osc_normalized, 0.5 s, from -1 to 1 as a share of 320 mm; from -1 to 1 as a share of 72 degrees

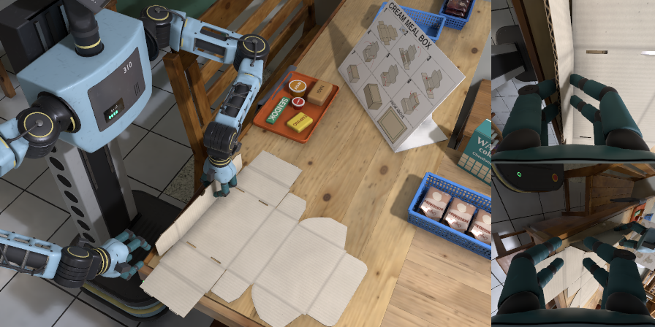R 322 -269 67, 8 69 -72, 4 72 70, 30, tips 19 -23 131, 19 23 131, -19 23 131, -19 -23 131. L 388 20 35, -5 1 -100, 99 -11 -5, 0, tips 19 1 128, 19 -11 129, -19 -11 130, -19 1 128. Base. Camera 850 -696 1139, -30 57 -76, 88 48 1

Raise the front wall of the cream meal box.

[-0.015, 0.133, -0.061, 0.006, 0.002, -0.005, 0.47, 0.000, 0.000, 0.000, 0.000, 0.000, 0.000, 0.000, 0.000, 0.000, 0.000, 0.000, 0.000, 0.001, 0.001, -0.001, 0.000, 0.000, 0.000, 1.00, 0.000, 0.000, 0.000, 0.000, 0.000, 0.000, 0.000, 0.000, 0.000, 0.000, 0.000, 0.000, 0.000, 0.000, 0.000]
